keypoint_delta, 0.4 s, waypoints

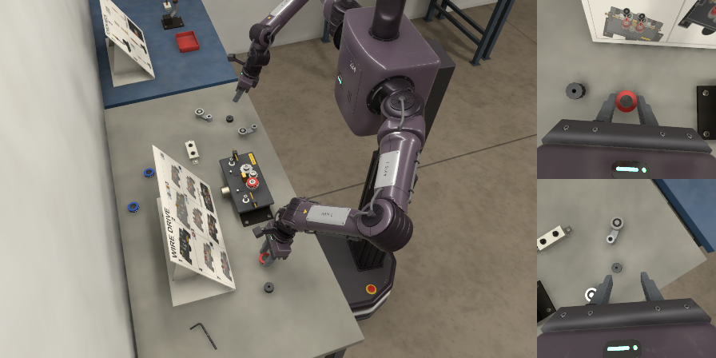R -128 1103 1340, -43 90 7, 15 0 99, 50. L -13 1195 659, -38 92 -10, -24 0 97, 38. Base. Camera 1224, 0 77 63, 100 0 0

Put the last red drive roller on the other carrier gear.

R500500501500500499500500499 L469412597529504504493504576 B500500500
